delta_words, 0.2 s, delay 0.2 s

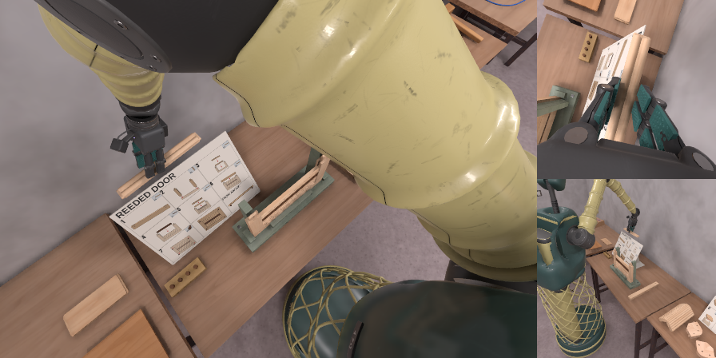R -334 600 299, -27 93 -26, -69 1 73, 31. Base. Camera 952, -3 92 39, 100 3 0

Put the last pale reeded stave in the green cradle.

R right 1 up 1 near 1 tipaway 0 close 31 B436500500
